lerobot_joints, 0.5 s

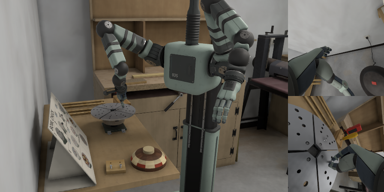R joints 129 33 21 141 64 -21 115, 211 -328 133, -18 11 -98, -63 -77 3, 1, tips 13 28 104, 13 47 106, 6 37 57, -8 35 51. L joints 159 -13 -51 131 -41 -3 -12, 416 351 319, -1 1 -100, -98 -18 0, 81, tips 13 31 88, 18 -110 90, 4 -111 90, -11 -111 88. Torso joints 819. Base. Camera 1191 690 654, -71 -63 -32, -66 75 1
{"right_j1.pos": 128.7, "right_j2.pos": 32.8, "right_j3.pos": 20.8, "right_j4.pos": 140.7, "right_j5.pos": 64.5, "right_j6.pos": -21.4, "right_j7.pos": 115.5, "right_grip.pos": 2, "right_thumb_x.pos": 12.8, "right_thumb_y.pos": 28.1, "right_thumb_z.pos": 104.5, "right_index_x.pos": 13.4, "right_index_y.pos": 47.2, "right_index_z.pos": 106.0, "right_middle_x.pos": 5.5, "right_middle_y.pos": 37.2, "right_middle_z.pos": 57.3, "right_ring_x.pos": -8.3, "right_ring_y.pos": 34.7, "right_ring_z.pos": 51.1, "left_j1.pos": 158.6, "left_j2.pos": -13.0, "left_j3.pos": -50.8, "left_j4.pos": 131.4, "left_j5.pos": -41.2, "left_j6.pos": -3.4, "left_j7.pos": -11.8, "left_grip.pos": 100, "left_thumb_x.pos": 12.8, "left_thumb_y.pos": 31.2, "left_thumb_z.pos": 88.5, "left_index_x.pos": 18.1, "left_index_y.pos": -110.3, "left_index_z.pos": 89.6, "left_middle_x.pos": 3.7, "left_middle_y.pos": -111.1, "left_middle_z.pos": 90.3, "left_ring_x.pos": -10.7, "left_ring_y.pos": -110.7, "left_ring_z.pos": 88.2, "t1.pos": 819.4, "forward.pos": 0.0, "left.pos": 0.0, "turn_left.pos": 0.0}

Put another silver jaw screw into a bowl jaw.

{"right_j1.pos": 128.1, "right_j2.pos": 33.0, "right_j3.pos": 20.5, "right_j4.pos": 141.0, "right_j5.pos": 64.2, "right_j6.pos": -20.5, "right_j7.pos": 115.8, "right_grip.pos": 0, "right_thumb_x.pos": 13.5, "right_thumb_y.pos": 34.2, "right_thumb_z.pos": 102.8, "right_index_x.pos": 14.3, "right_index_y.pos": 40.4, "right_index_z.pos": 103.9, "right_middle_x.pos": 5.5, "right_middle_y.pos": 37.2, "right_middle_z.pos": 57.2, "right_ring_x.pos": -8.3, "right_ring_y.pos": 34.3, "right_ring_z.pos": 51.6, "left_j1.pos": 158.6, "left_j2.pos": -13.0, "left_j3.pos": -50.8, "left_j4.pos": 131.4, "left_j5.pos": -41.2, "left_j6.pos": -3.4, "left_j7.pos": -11.8, "left_grip.pos": 100, "left_thumb_x.pos": 12.8, "left_thumb_y.pos": 31.4, "left_thumb_z.pos": 88.4, "left_index_x.pos": 18.1, "left_index_y.pos": -110.8, "left_index_z.pos": 89.8, "left_middle_x.pos": 3.7, "left_middle_y.pos": -110.4, "left_middle_z.pos": 90.6, "left_ring_x.pos": -10.6, "left_ring_y.pos": -110.9, "left_ring_z.pos": 88.1, "t1.pos": 819.4, "forward.pos": 0.0, "left.pos": 0.1, "turn_left.pos": 0.0}
